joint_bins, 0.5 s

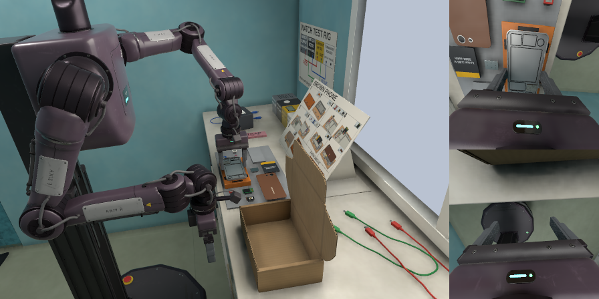R joints -30 0 -2 124 -22 -94 23, 292 -185 753, 0 0 -100, 0 -100 0, 110. L joints 91 30 -119 102 -62 -5 68, 427 124 805, 0 0 -100, -100 4 0, 71. Torso joints 730. Base. Camera 276 -855 1395, 11 88 -47, 98 -17 -8

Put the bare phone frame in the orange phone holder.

128 128 128 128 128 128 128 255 126 128 127 127 129 127 127 158 128 128 128 128
